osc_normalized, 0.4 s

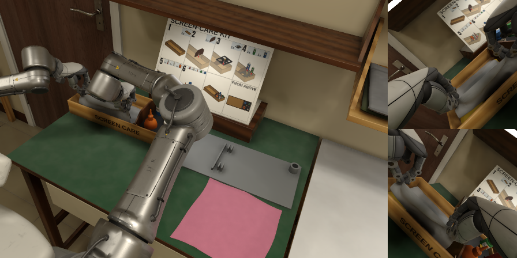R 699 101 94, 18 -1 -98, 97 14 17, 0, tips 18 47 132, 25 62 134, 7 60 134, -11 46 60. L 709 292 100, 17 0 -98, -97 18 -17, 0, tips 18 -46 133, 26 -59 135, 7 -57 134, -11 -46 60. Base. Camera -63 -428 800, 72 24 -65, 39 -92 9

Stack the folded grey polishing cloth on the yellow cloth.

[0.145, -0.001, -0.021, -0.002, -0.037, 0.000, 1.00, 0.000, 0.000, 0.000, 0.000, 0.000, 0.000, 0.000, 0.000, 0.000, 0.000, 0.000, 0.000, 0.151, 0.000, -0.030, 0.000, -0.034, 0.001, 1.00, 0.000, 0.001, 0.006, 0.000, 0.000, 0.000, 0.000, 0.000, 0.000, 0.000, 0.000, 0.000, 0.000, 0.000, 0.000]
